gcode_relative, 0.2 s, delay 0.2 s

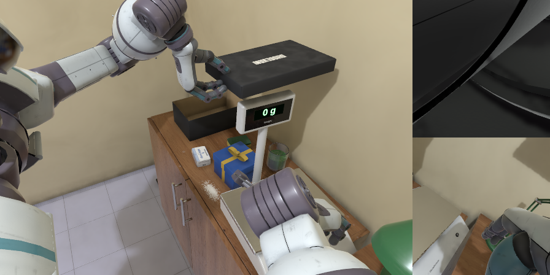R 537 -204 1101, 0 0 -100, 100 0 0, 119, tips 21 -14 152, 30 130 154, 6 130 155. L 568 200 1298, 92 3 -40, 40 3 92, 22, tips 21 -40 153, 29 -79 156, 5 -84 155. Camera 220 -412 1644, 35 71 -62, 89 -45 -1

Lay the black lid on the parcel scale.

T1 G91 G1 X0.0 Y-0.1 Z0.0
T2 G91 G1 X-4.8 Y-46.8 Z-0.8 A0.0 B-0.1 C-0.7 S6.5
